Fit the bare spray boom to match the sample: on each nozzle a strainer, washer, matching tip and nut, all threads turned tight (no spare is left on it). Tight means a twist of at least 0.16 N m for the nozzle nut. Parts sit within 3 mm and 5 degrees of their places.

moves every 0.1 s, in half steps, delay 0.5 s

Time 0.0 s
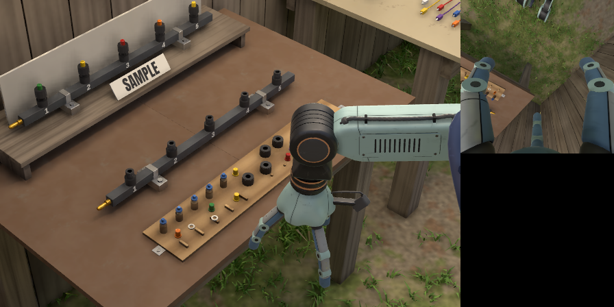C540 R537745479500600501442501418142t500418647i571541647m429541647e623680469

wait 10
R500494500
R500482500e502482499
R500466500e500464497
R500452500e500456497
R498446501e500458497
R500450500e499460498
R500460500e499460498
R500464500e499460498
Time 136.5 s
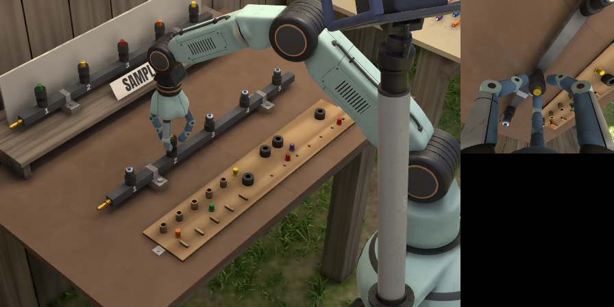C540 R470800616500600500580500441035t500474646i522513646m478513647e539698581

R500500500500506500500i496498500m504498500
R500500500500506500500t500499500i496497500m505498500
R500500500500508500500t500499500i500499500m505498500
R500500500500516500500i501500500m502499500
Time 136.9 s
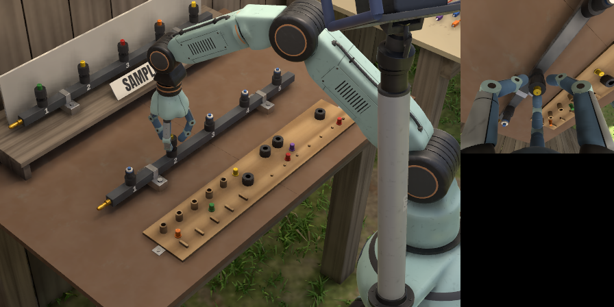C540 R470800616500600500580500441035t500474646i522513646m478513647e539698581

R500502500500550500500t500509497i490494495m510494495
R500502500500584500500t500515493i481490490m517490489
R501500502500602500500t500514494i483491491m516490490
R501500502499604498500t500515493i481490490m517489489
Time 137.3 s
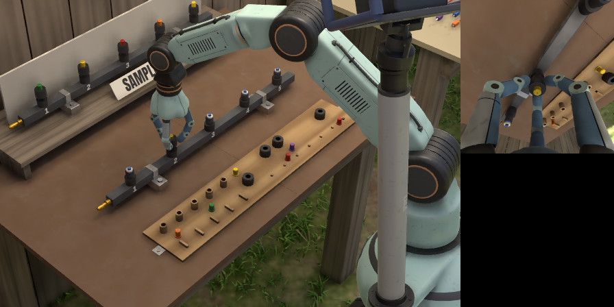C540 R470800616500600500577500436027t500477647i519511647m482510647e539698581

R500500500499604498500t500516493i479489489m520487488
R500498500500604500500t500518491i477488486m522486485
R500498500500606500500t500520490i475487484m524485483
R501500502499606498500
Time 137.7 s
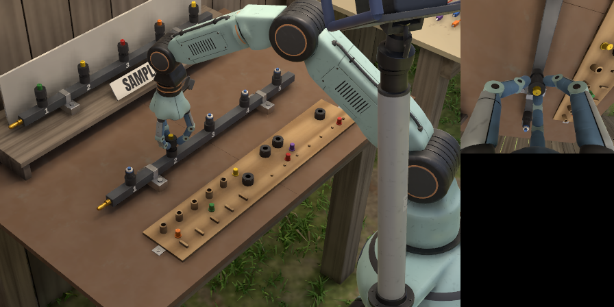C540 R470800616500600500534500406023t500479646i518509646m484510646e539698581

R503498500499606498500
R502498499500604500500
R502498499500604500500
R502498499500606500500
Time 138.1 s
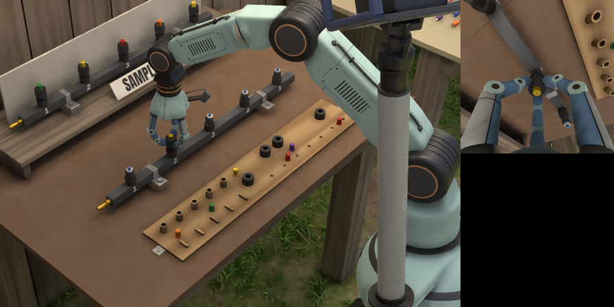C540 R469800616500600500458500409023t500480646i517509646m484510646e539698581

R502498499499604498500
R502498499499606498500
R502498499500606500500
R500498497500606500500
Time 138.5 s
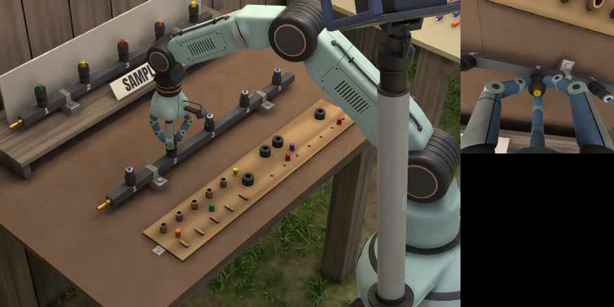C540 R470800617500600500406500466023t500480646i517510646m484510646e539698581

R500498497500602500500
R500498497500604500500
R500498497500606500500
R500498497498604501500
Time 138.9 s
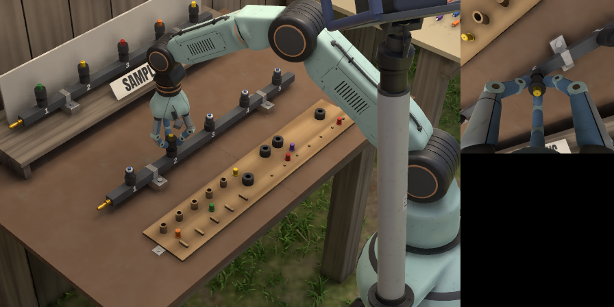C540 R470800617500600500406500533023t500480646i517510646m484510646e539699581

R499498498498604501500
R499498498500604500500
R499498498500604500500
R499498498500604500500
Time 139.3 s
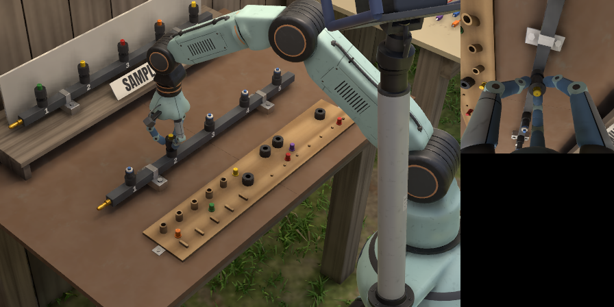C540 R470800617500600500456500590023t500480646i517510646m484510646e539699581

R499498498500606500500
R499498498500606500500
R499498498500604500500
R499498498500604500500
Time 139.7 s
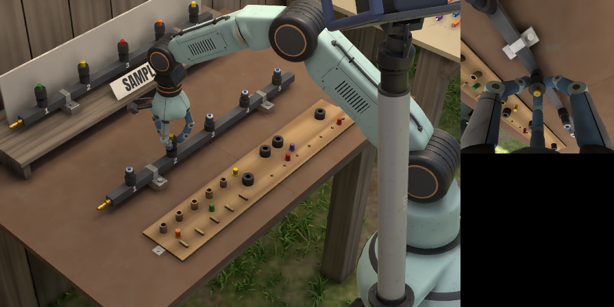C540 R470800617500600500541500591023t500480646i517510646m484510646e539699581

R500498500500604500500
R500498500500598500500m523484484
R500498500500562500500
R500498500500522500500
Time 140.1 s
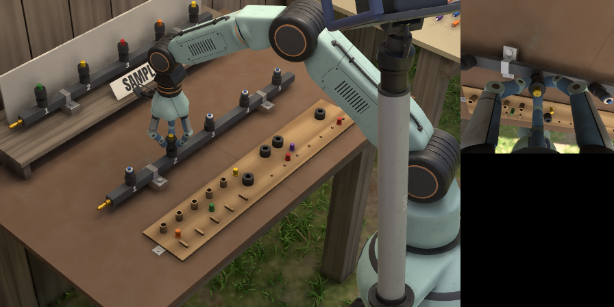C540 R470800616500600500593500536023t500480646i517510646m484510646e539699581

Rt500517492i477488487m521486487
Rt500514493i482491490m516488490
hold
Rt500514494
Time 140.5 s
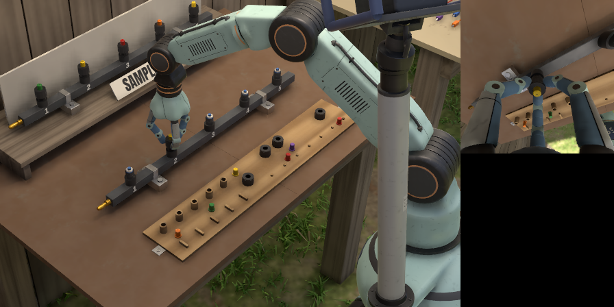C540 R470800616500600500596500472023t500480646i517510646m484510646e539699581

Rt500507497i490495496m509494496
R500498500500496500500t500501500i500499500m501500500
R500500500500494500500t500498500i502501500m499501500
R500500500500492500500t500496500i503502500m497502500
R500500500500468500500
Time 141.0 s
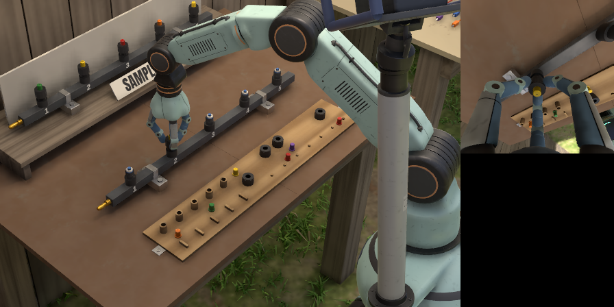C540 R470800616500600500596500471023t500480646i517510646m484510646e539699581

R500500500500430500500
R500500500500404500500i502501500m497501500
R500500500500398500500
R500500500500396500500t500499500
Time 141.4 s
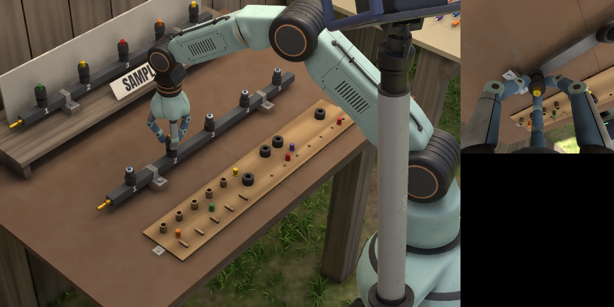C540 R470800616500600500597500474027t500478646i519511646m482511647e539699581

R500500500500396500500i501500500
R500500500500394500500
R500502500500394500500m499500500
R500502500500394500500
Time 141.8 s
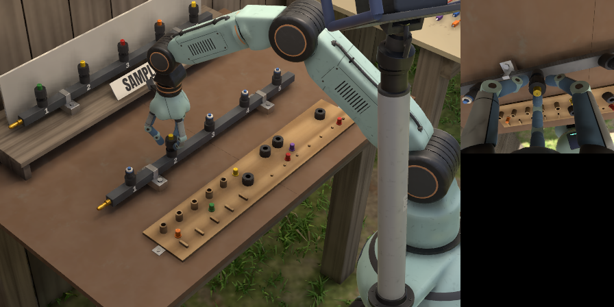C540 R470800616500600500596500528033t500475646i521512646m480512647e539699581

R500500500498396501500
R500498500498396501500
R500500500501396502500
R500500500501396502500
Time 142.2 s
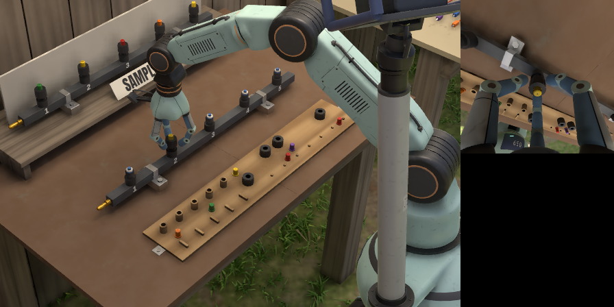C540 R470800616500600500549500587035t500474646i522513646m478513647e539699581

R500500500500396500500
R500500500500394500500
R500500500500394500500
R500500500500396500500
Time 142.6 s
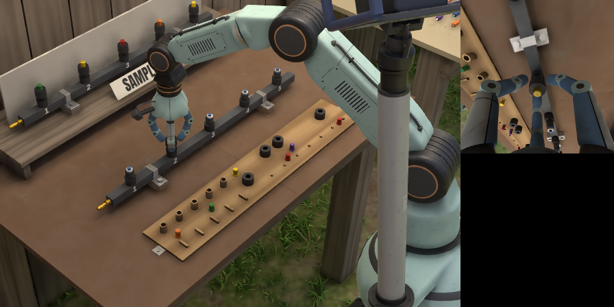C540 R470800616500600500473500596035t500474646i522513646m477513647e539698581

R500500500500394500500
R500500500501396502500
R500500500501396502500
R500500500500394500500
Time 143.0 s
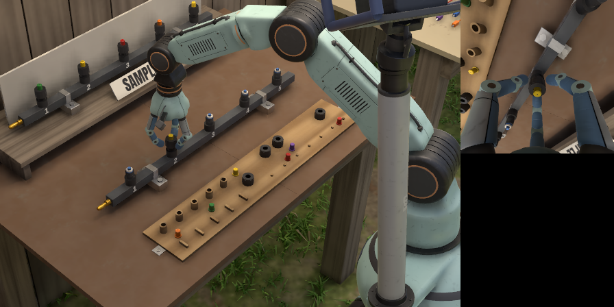C540 R470800616500600500418500557035t500474646i522513646m477513647e539699581

R500500500500394500500
R500500500500394500500
R500500500501396502500
R500500500501396502500
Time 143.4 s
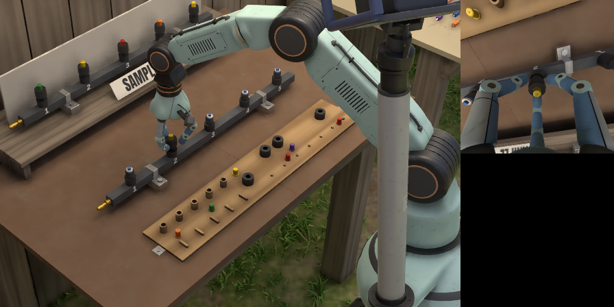C540 R470800616500600500401500483035t500474646i522513646m477513647e539698581

R500500500500396500500
R500500500502396499500
R500500500501394502500
R500500500501394502500
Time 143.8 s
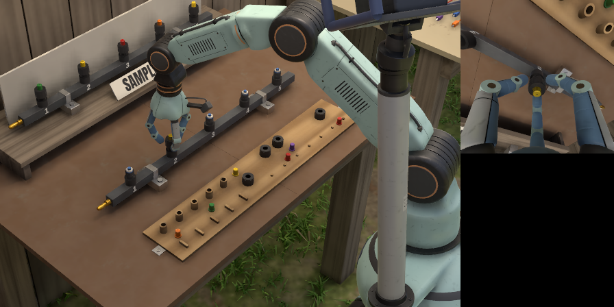C540 R470800616500600499451500413035t500474646i522513646m477513647e539699581

R500500500500394500500
R500500500500418500500
R500500500500460500500
hold
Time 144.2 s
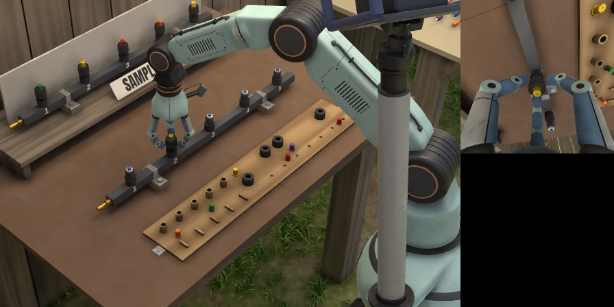C540 R470800616500600500526500403035t500474646i522513646m477513647e539699581

hold
R500500500500502500500t500504500i496498500m505498500
R500500500500504500500
R500500500500506500500t500504500i496498500
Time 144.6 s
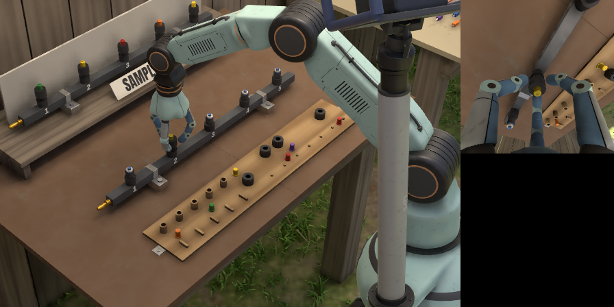C540 R470800616500600500580500439035t500474646i522513646m477513647e539699581

R500500500500508500500t500504500i496498500m505497500
R500500500500508500500t500499500i500499500
R500500500500516500500t500503499i495497498m505497498
R500502500500552500500t500511495i485492492m514491492
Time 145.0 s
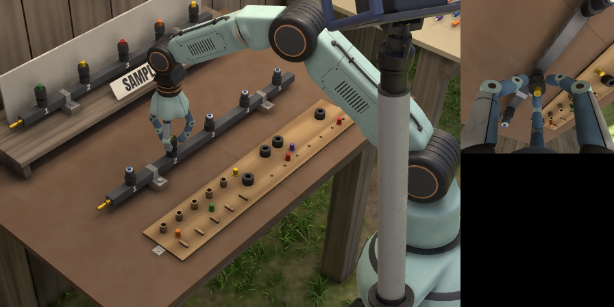C540 R470800616500600500580500439030t500477646i520511646m480512647e539699581

R500502500500592500500t500516493i480490489m518489488
R500500500500610500500
R500500500500610500500t500516492i479490488m519487487
R500500500500610500500t500518491i477489486m521486486
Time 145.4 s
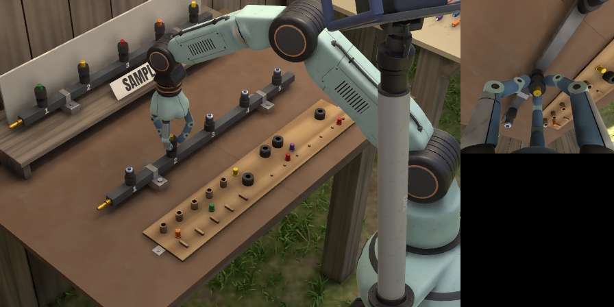C540 R470800616500600500576500435027t500478647i519511647m483511647e539699581

R500498500499612498500t500520490i474487484m523485484
R500498500499612498500
R500500500500612500500
R502498499500614500500m523484484
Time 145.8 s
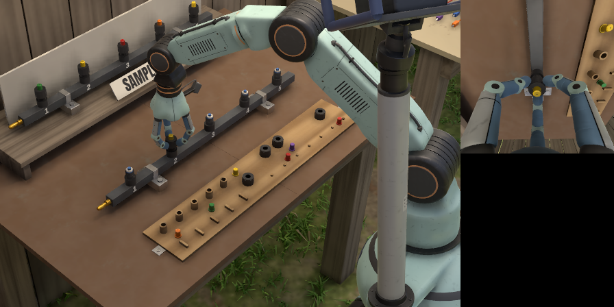C540 R470800616500600500520500402023t500480646i518509646m484510646e539699581

R502498499500614500500
R502500499500612500500
R502498499498612501500
R502498499497612500500
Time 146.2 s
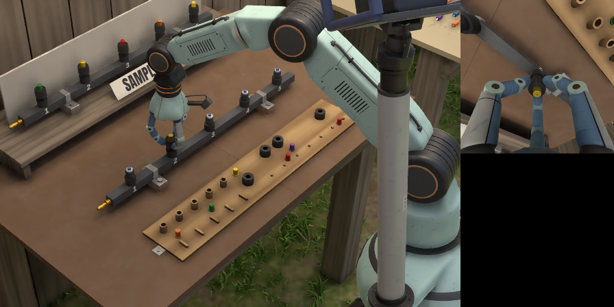C540 R469801616500600500433500426023t500480646i517509646m484510646e539699581

R502500499499614498500
R502498499500612500500
R502498499500612500500
R502498499500612500500
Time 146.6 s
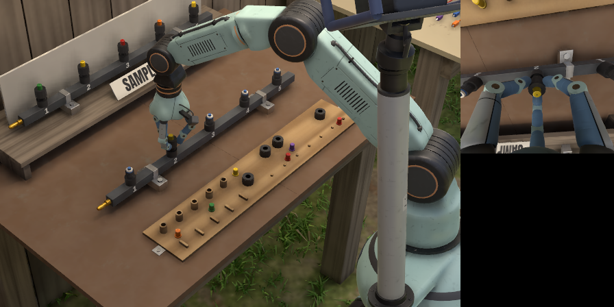C540 R470801616500600500400500500023t500480646i517509646m484510646e539699581

R500498497500612500500
R500498497498612501500
R499500498498610501500
R499498498500610500500
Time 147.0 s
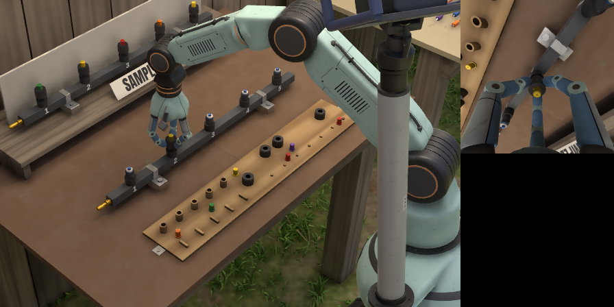C540 R470801617500600500434500575023t500480646i517510646m484510646e539699581

R499498498500612500500
R499500498500612500500
R499498498500612500500
R499498498500610500500
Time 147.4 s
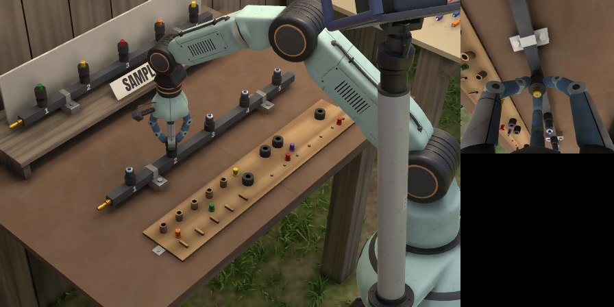C540 R470801617500600500511500599023t500480646i517510646m484510646e539699581

R499500498498610501500
R500498500498610501500
R500498500500604500500
R499498498500568500500
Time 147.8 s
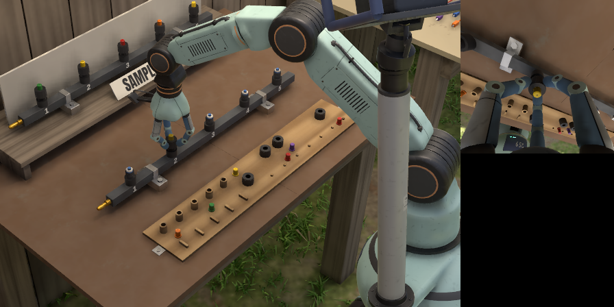C540 R470801616500600500581500559023t500480646i517510646m484510646e539699581

R499498498500526500500
hold
hold
R500498500500496500500t500515493i480490489m518487489
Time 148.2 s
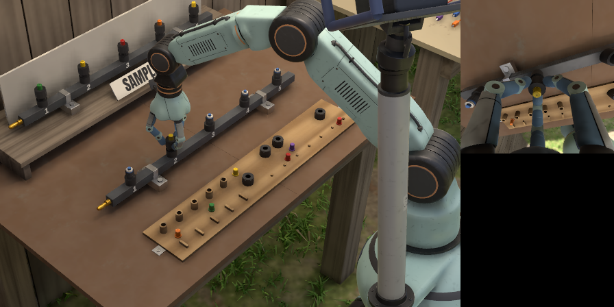C540 R470801616500600500600500492023t500480646i517509646m484510646e539699581

R500498500500494500500t500505498i493497497m507495497
R500498500500492500500t500499500i501500500m499501500
R500500500500484500500t500497500i503501500m498502500
R500500500500452500500t500497500i503501500m497502500
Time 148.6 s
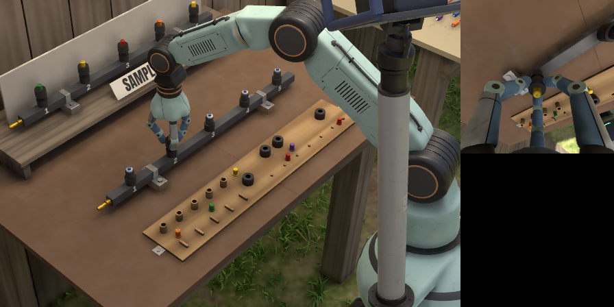C540 R470801616500600500596500471023t500480646i517509646m484510646e539699581

R500500500500418500500
R500500500500400500500
R500500500500398500500i501501500m498501500
R500500500500398500500t500499500i501501500
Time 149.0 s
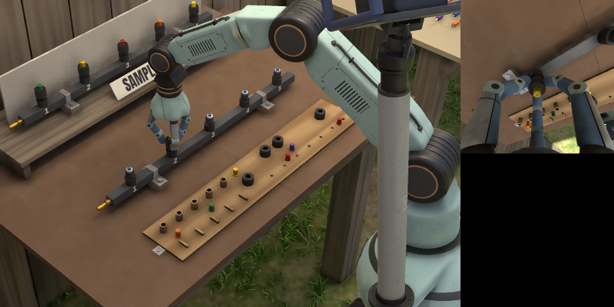C540 R470801616500600500598500478027t500478646i519511646m482511647e539699581

R500500500500398500500t500498500i501501500m498501500
R500500500500398500500i501501500
R500500500500396500500m499500500
R500500500500398500500
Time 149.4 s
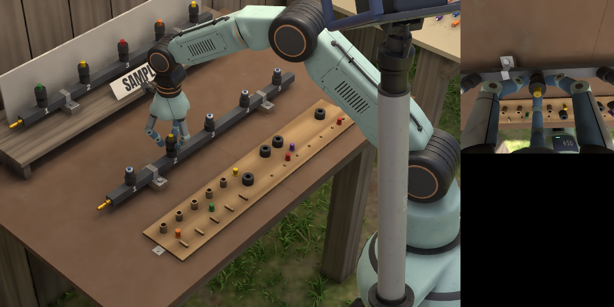C540 R470801616500600500593500536031t500476646i521511646m480512647e539699581

R500500500501398502500
R500500500500396503500
R500500500500398500500
R500500500500400500500
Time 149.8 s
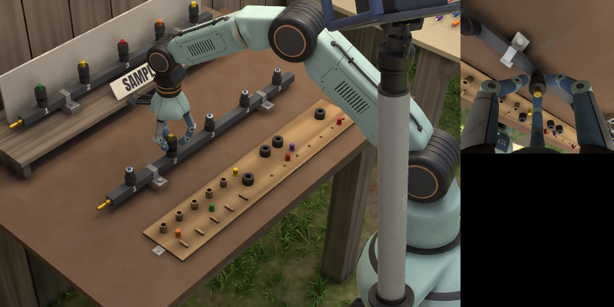C540 R470801616500600500542500591035t500474646i522512646m478513647e539699581

R500502500500398500500
R500500500500398500500
R500500500500398500500
R500500500500396500500
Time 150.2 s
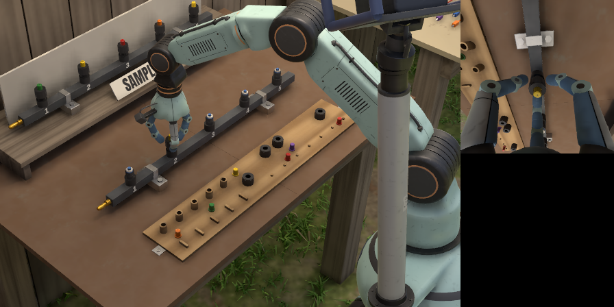C540 R470801616500600500458500591035t500474646i522513646m478513647e539699581

R500500500500398500500
R500500500501396502500
R500500500501398502500
R500500500500398500500
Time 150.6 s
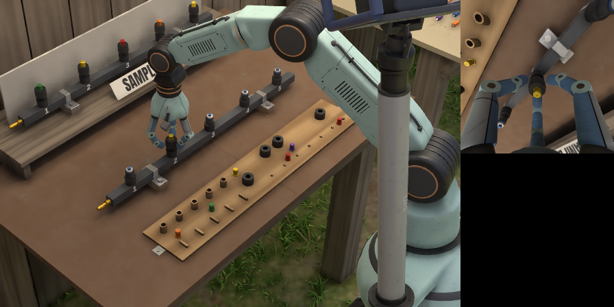C540 R470801616500600500407500537035t500474646i522513646m478513647e539699581

R500500500500404500500
R500500500500438500500
hold
hold
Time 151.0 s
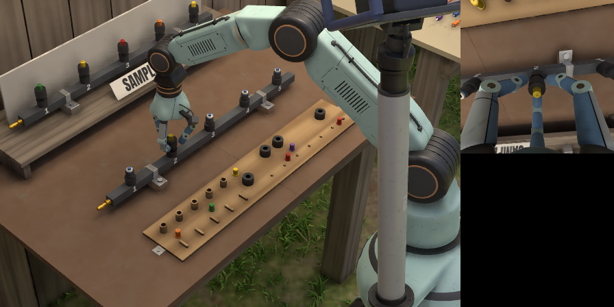C540 R470801616500600500407500462035t500474646i522513646m478513647e539699581

hold
R500500500500502500500t500504500i496498500m504497500
R500500500500504500500
R500500500500506500500m504498500
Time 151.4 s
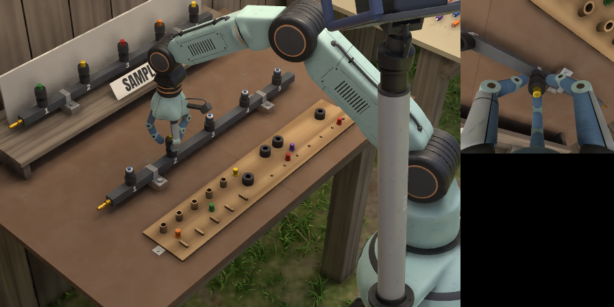C540 R470801616500600500434500425035t500474646i522513646m478513647e539699581

R500500500500508500500t500504500i496498500m505498500
R500500500500508500500t500499500i496498500m505498500
R500500500500516500500t500499500i500499500m501499499
R500500500500550500500t500507497i491494495m510494494
R500502500500582500500t500516493i481489489m520488488
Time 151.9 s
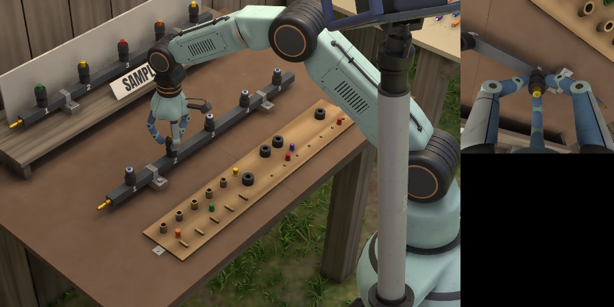C540 R470801616500600500432500426029t500477646i519511646m481511647e539699581

R500500500500598500500t500522489i474486483m526484482
R502500499499602498500t500520490i475487484m525484483
R502500499499602498500
R502498499500602500500
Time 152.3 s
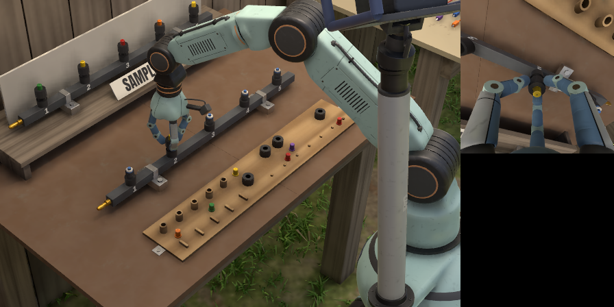C540 R470801616500600500427500432027t500477646i518510647m482511647e539699581

R502498499500602500500
R502498499500604500500
R502498499499602498500
R502498499499600498500
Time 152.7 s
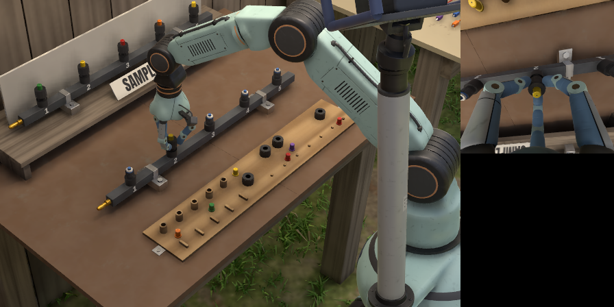C540 R470801616500600500400500502023t500480645i517509646m484511646e539699581

R502498499500602500500
R502498499500604500500
R500498497500604500500i474489484m523482484
R499498498500602500500i472491484m521480484
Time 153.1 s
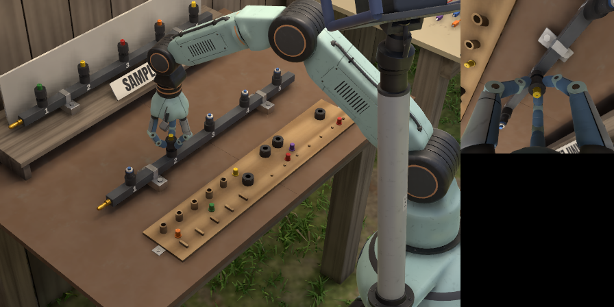C540 R470801616500600500423500564023t500480645i517509646m484511646e539699581

R499498498500604500500i470493484m518477485
R500498500500596500500i470497484m516474484
R502498499500560500500i470500485m514471484
R502498499500524500500i469502485m513469484
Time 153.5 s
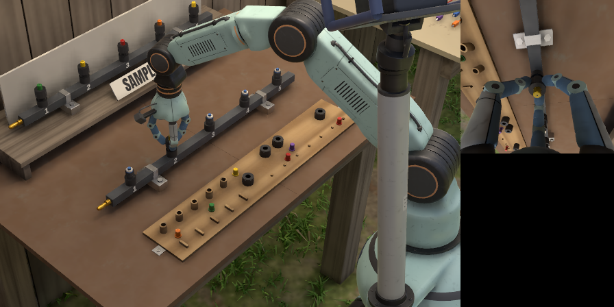C540 R470801617500600500497500600023t500480645i519506646m487513645e539699581

Ri470504486m512467484
hold
Rt501514493i477502490m511474488
Rt500505498i493500497m505493497
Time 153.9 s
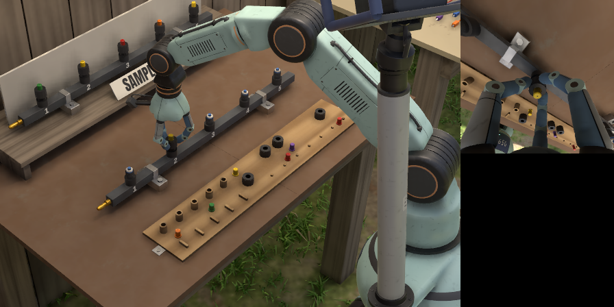C540 R470801616500600500558500581023t500481645i519501645m491518645e539699581

Rt500499500i501499500m499501500
Rt500497500i503501500m497501500
Rt500497500m496500500
hold
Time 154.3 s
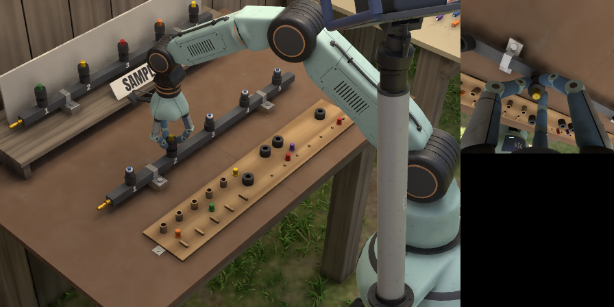C540 R469801617500600500566500575022t500480645i517502645m491518645e538699581

R500498500t500500499
R500492500t500501500
R500484500i498500499
R500472500t500501500i498500499
R502464499500498500500
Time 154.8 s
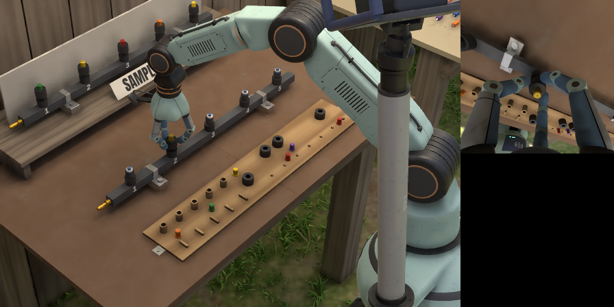C540 R470801616500600500566500575029t500477645i522502645m488520645e539699581

R506460492500494500500i501503500m497499500
R512464484500490500500t500498501i501506501m494496501
R523478466500488500500i501507502m493495501
R535498448500486500500t500497502i501506502m495495502
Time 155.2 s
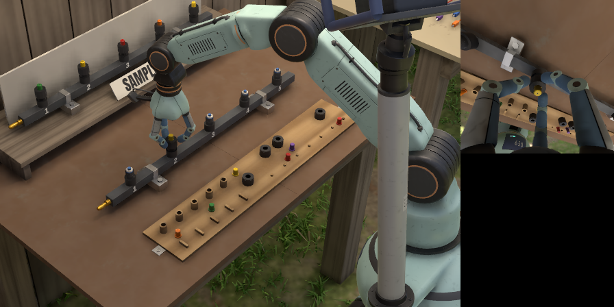C540 R470799616500600500566500575029t500478645i521503645m487520645e539698580

R545518433500486500500t500498501i501504501m496497501
R553532424500488500500
R555540420499488498500m499499500
R553544421499488498500i500501500
